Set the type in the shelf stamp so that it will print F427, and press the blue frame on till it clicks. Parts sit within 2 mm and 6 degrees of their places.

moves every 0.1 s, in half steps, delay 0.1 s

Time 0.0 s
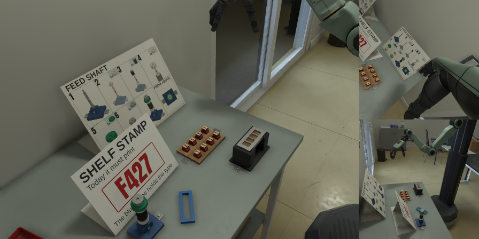C540 R538602486500600500404500527115t519487648i527625649m505626650r484626645e623595440

hold
Rm500498500
Ri497500500m500477498r500488501
Ri495500500m501448482r500451492
Ri493500499m502436455r502430465
Rm502454450r503440438
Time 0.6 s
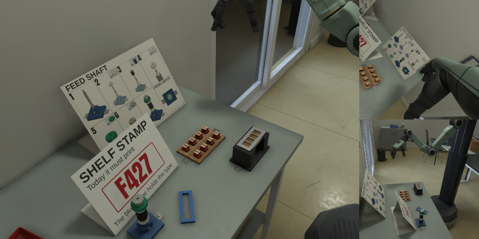C540 R538602486500600500404500527106t519487648i525625649m505599646r484607646e623595440

Rm502480464r504472445
Rm501495486
Rm500498492r500500491
Rm500500494
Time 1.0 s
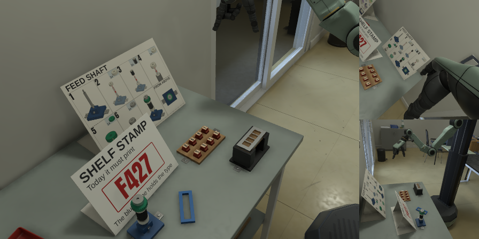C540 R538602486500600500404500527081t520487647i520621650m508553595r487548582e623595440

R500504500m500500496
R500512500e500512500
R500522500e500524500
R500532500e500534500
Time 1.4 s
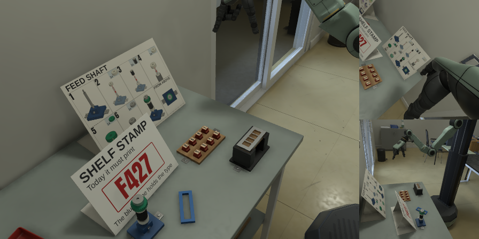C540 R538604486500600500404500527081t520487647i520621650m508553590r487548580e623596440

R500540500e500540500
R500550500e502546498
R500552500e504546498
R500544500e502542498
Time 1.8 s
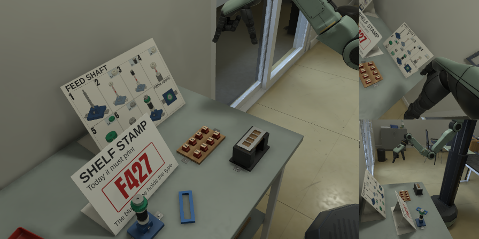C540 R538614487500600500404500527081t520487647i520621650m508553590r487548580e624605440

R500538500e500540500
R500538500e500540500
R500540500e500540500
R500538500e500540500
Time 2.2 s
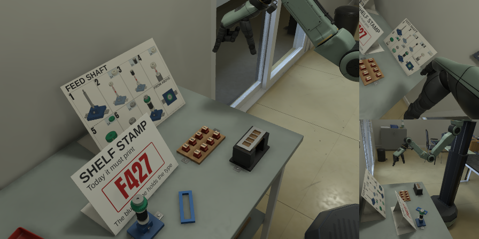C540 R538622487500600500404500527081t520487647i520621650m508553590r487548580e624614439

R500540500e500540500
R500540500e500540500
R500540498e500540500
R500538498e500540500
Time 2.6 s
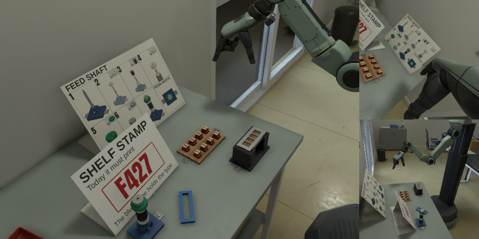C540 R538632487500600500404500527081t520487647i520621650m508553590r487548580e624623439

R500538500e500540500
R500538500e500540500
R500540500e500540500
R500538500e500540500
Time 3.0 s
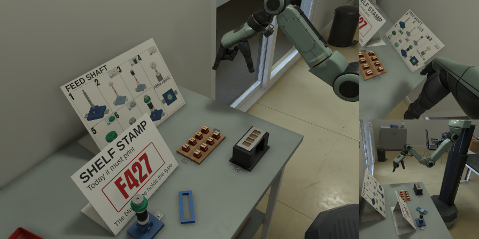C540 R538641486500600500404500527081t520487647i520621650m508553590r487548580e624632439

R502538500e500540500
R500532500e498538502
R500524500e496530504
R500510500e498516502
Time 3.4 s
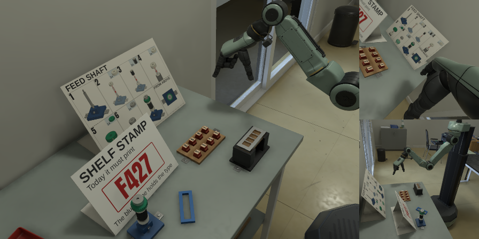C540 R538649486500600500404500527081t520487647i520621650m508553590r487548580e624641440

hold
hold
hold
hold
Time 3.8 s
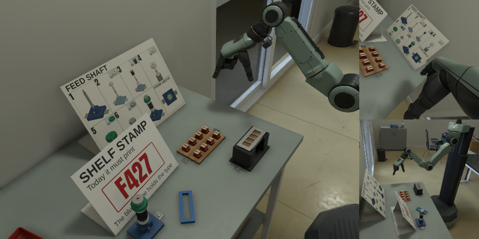C540 R538650486500600500404500527081t520487647i520621650m508553590r487548580e623643440

R494502486500504500500t500502500i500499500
R489504466500510500500t500505501i500495500
R480504439500518500500t500508501i500493500
R472504419500524500500t500510501i500494499
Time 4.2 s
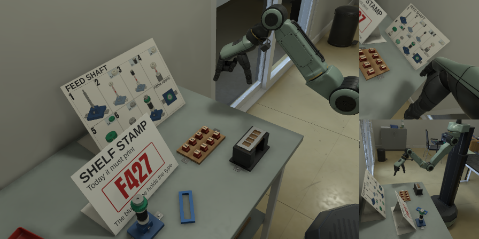C540 R536650481500600500405500532074t520490648i520614652m508553590r487548580e623644437

R468510409500528500500t500511500
R466520407500528498500t500511500i500495499
R468534409502528500500t500510500i500493500
R472548417500528500500t500510500i500491500
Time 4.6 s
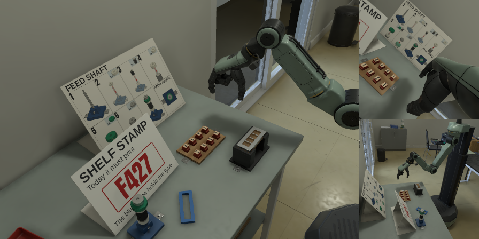C540 R529653461500600500414500552057t520504649i520607650m508553590r487548580e621647425

R480558439500522500500t500511500i500490500
R487562462500512500500t500510500i500490500
R494550482500504500500t500510500i500489500
R498532494t500509500i500489500
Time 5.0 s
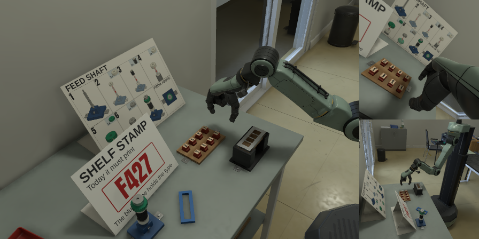C540 R525666449500600500423500563038t520517649i520595650m508553590r487548580e623650415

R500514498t500509500i500489500
R500504500t500509500i500495500
Rt500501499i500495499
Rt501513497i502483496m500500497r500501497
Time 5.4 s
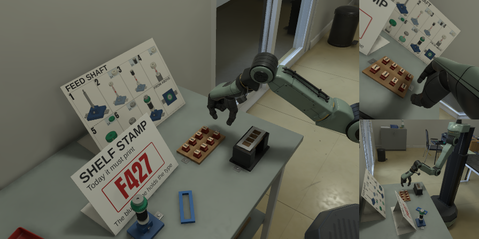C540 R525669449500600500423500563022t520528649i520584650m508553590r487548580e625652414

Rt500501500i500499500m500500499r500500499
Rt500502500i500499500
Rt499497502i498508502m500500502r500500502
Rr500500501
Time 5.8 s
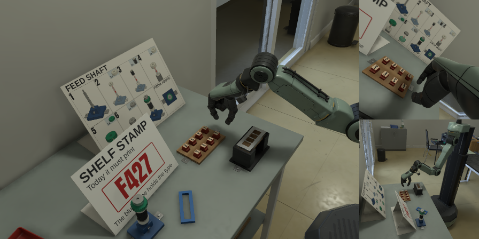C540 R525669449500600500423500563016t520531648i521579649m508553589r487548579e625652414

R500500498
R490502490500502500500i500501500
R480506481
R475520477
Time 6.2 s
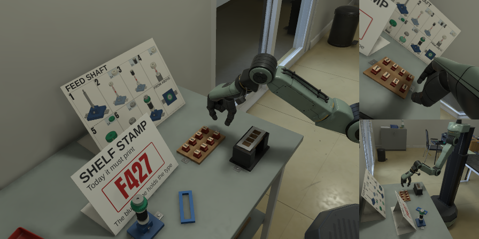C540 R524669448500600500423500564018t519530649i520582650m508553590r487548580e624651413

R475530477
R484530488
R494524496
R500514498
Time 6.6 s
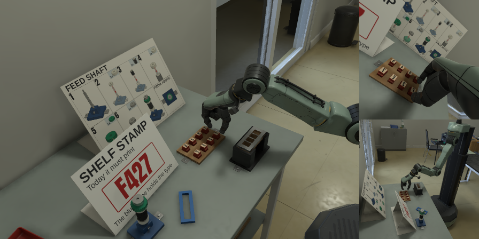C540 R519675444500600500423500564018t519530649i520582650m508553590r487548580e623651412

hold
hold
hold
hold
R500510500t500506500i500496500
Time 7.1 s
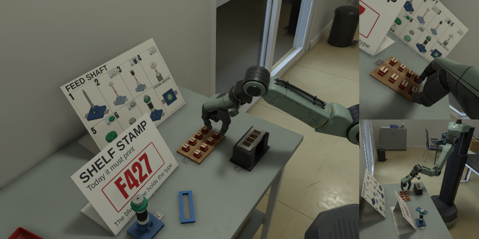C540 R519676444500600500423500564018t519530649i520582650m508553590r487548580e624651411

R498518500t500507500i500495500
R500520500t500507500i500494500
R500518500t500506499i501494500
Rt500501499i500497500
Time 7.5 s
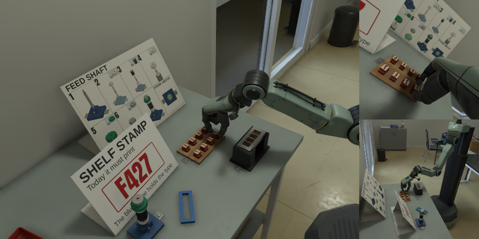C540 R519680444500600500423500564009t519537649i521576650m508553590r487548580e624652411

Rt500505498i500497499m500500499r500500499
Rt501510498i501494498m500500496r500500497
Rt502514496i502490496r500500496
Rt501514496m500500496
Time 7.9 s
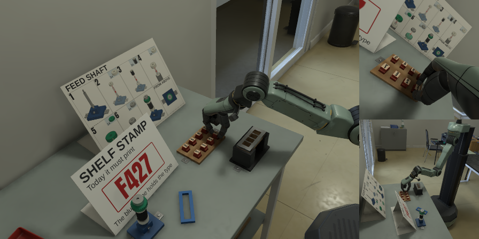C540 R519681444500600500423500564005t519538649i521571649m508553587r487548578e625652411

Rm500500496r500500496
R498502502i501493498m500500496
Rm500500496r500500497
Rm500500496r500501497
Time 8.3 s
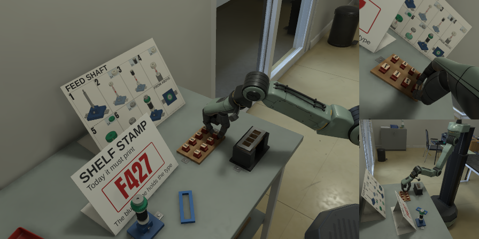C540 R520681444500600500423500564004t519539648i522571649m508553583r487548573e625652411

Rm500500496r500501497
R498500502
R498486502m500501497r500501497
R498468502
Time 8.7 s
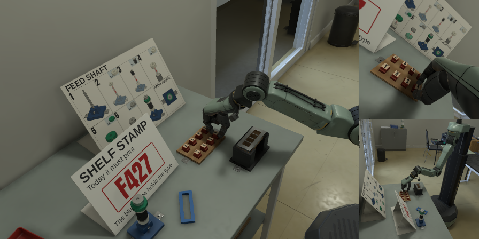C540 R520680444500600500423500564004t519539648i522571649m508553578r487549570e625652411

R500440502498500502500
R508420500494500502500t502511497m500500499r499502499
R524416495490500502500
R540424491488502502500
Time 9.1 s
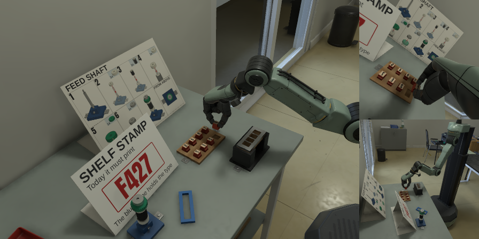C540 R521666444499600497423501564004t519540648i522572649m508554576r486551568e622650412

R562450488488502500500
R581476480488500500500
R589492472488502502500
R589498466486502502500
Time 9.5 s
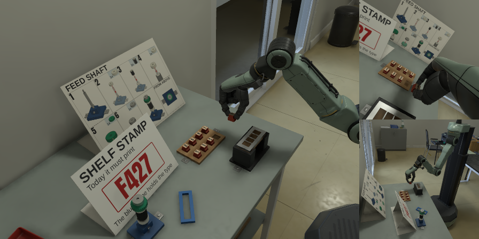C540 R535657439496599488424505564004t519540648i522572649m508554576r486552568e626652413

R577504462488500500500
R561510462492500498500
R537516471
R518518486498500498500
